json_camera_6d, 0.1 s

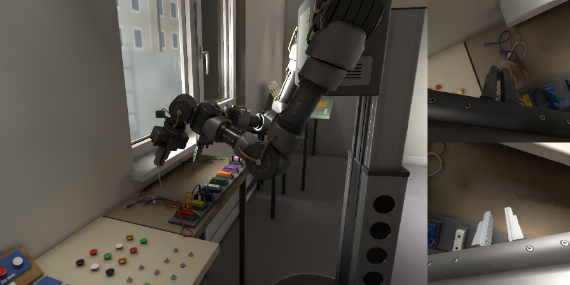R -71 64 1206, -29 89 34, -8 -37 92, 22. L -181 62 981, -42 80 42, 80 11 59, 8. Base. Camera 1235, -2 -96 -27
{"right": {"position": [-0.071, 0.064, 1.206], "rotation": [-0.953, -0.245, -0.180, -0.079, -0.373, 0.924], "gripper": 0.022}, "left": {"position": [-0.181, 0.062, 0.981], "rotation": [-0.431, -0.584, 0.688, 0.799, 0.108, 0.592], "gripper": 0.008}, "base": [0.000, 0.000, 0.000]}

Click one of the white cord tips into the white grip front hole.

{"right": {"position": [-0.071, 0.064, 1.206], "rotation": [-0.953, -0.245, -0.180, -0.079, -0.374, 0.924], "gripper": 0.022}, "left": {"position": [-0.176, 0.022, 0.978], "rotation": [-0.459, -0.680, 0.572, 0.730, 0.079, 0.679], "gripper": 0.000}, "base": [0.000, 0.000, 0.000]}
